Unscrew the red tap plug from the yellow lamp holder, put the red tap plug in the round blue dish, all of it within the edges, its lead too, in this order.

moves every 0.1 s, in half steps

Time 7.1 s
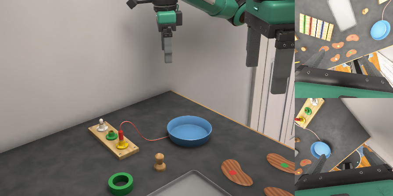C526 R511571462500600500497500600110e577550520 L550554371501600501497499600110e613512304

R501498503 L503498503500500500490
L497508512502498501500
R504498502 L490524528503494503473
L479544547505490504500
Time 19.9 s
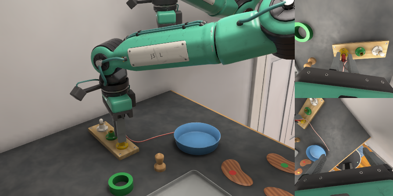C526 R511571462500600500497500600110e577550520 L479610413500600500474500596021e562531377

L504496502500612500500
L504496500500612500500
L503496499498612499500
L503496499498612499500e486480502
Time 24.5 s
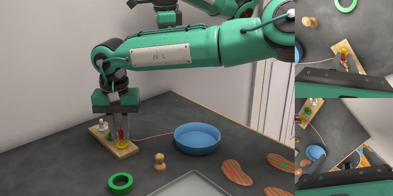C526 R511571462500600500497500600110e577550520 L479609413500600499402500518021e564534380

L504496502501612498500e486480492
L504496502501612498500
L503498499500612500500
L503498499500612500500
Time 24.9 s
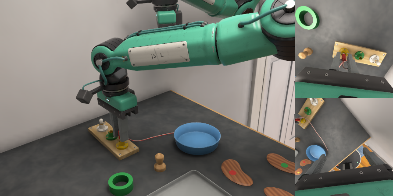C526 R511571462500600500497500600110e577550520 L479609413500600500446500584021e563532377

L502496501500612500500
L502496501501612498500
L504498502499612497500
L503498499498612499500e486480498
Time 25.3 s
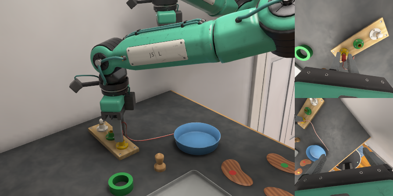C526 R511571462500600500497500600110e577550520 L479609413500600500524500597021e561530376

L503496499500612500500
L503496499500612500500
L504498502500612500500
L502496501500612500500
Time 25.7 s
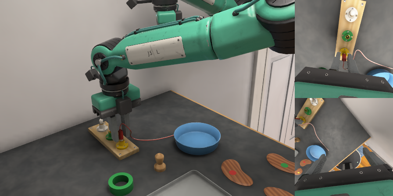C526 R511571462500600500497500600110e576550520 L479609413500600500587500549021e560527374

L502496501500606500488
L504498502501568498500
L504498500500526500500
L500498500
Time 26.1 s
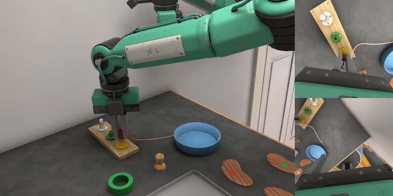C526 R511571462500600500497500600110e577550520 L479609413500600500600500500011e559526373

hold
L500498500500498500497
hold
hold
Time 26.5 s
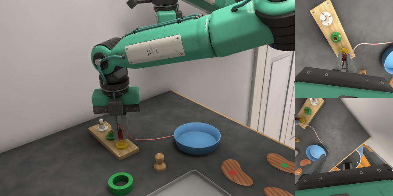C526 R511571462500600500497500600110e576550520 L479609413500600500600500501011e559526373

L500498500500454500500
L501498498499408502500e500502511
L501498498499388502500
L503498499499386502500
